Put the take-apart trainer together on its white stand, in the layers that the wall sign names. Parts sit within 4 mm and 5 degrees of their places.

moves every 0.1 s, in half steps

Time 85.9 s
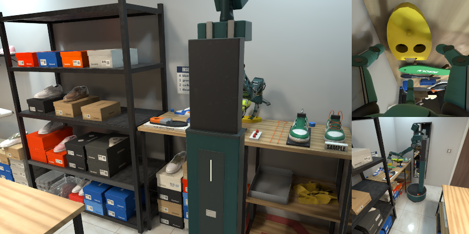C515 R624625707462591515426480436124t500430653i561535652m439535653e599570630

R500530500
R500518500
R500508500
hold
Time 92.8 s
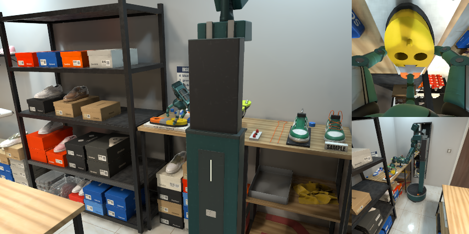C515 R494623683462591519422480441098t500438652i554531652m458524653e534593611

Rt500505500i495496500m494504500
Rt500504500i496496500m495503500
Ri495496500
Rt500507500i491493500m502499500
Rt500504500i495497500m502499500
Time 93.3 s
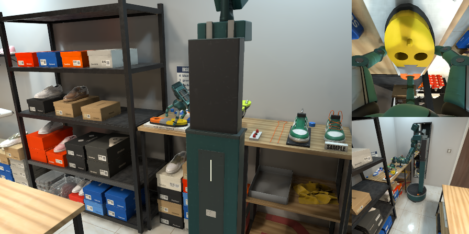C515 R494624683462591519422480441103t500438652i554531652m453527653e535593611

Rt500499500i501500500m501500500
Rm498501500
Rt500498500i502501500
Rt500498500i502501500m497502500
Rt500497500i502501500m497502500
Rt500494500i506504500m489506500
Rt500496500i504502500
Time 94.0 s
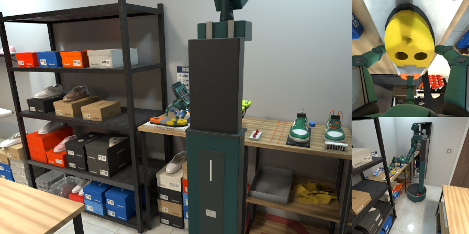C515 R494624683462591519422480441113t500433652i558534652m448530653e535593611

Ri501501500
hold
Rt500501500
hold
R500494500
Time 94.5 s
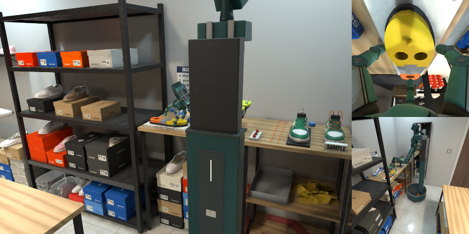C515 R494624683462591519422480441121t500432652i560535652m441534653e535593611

R500486500
R500478500
R501476498
R500482500
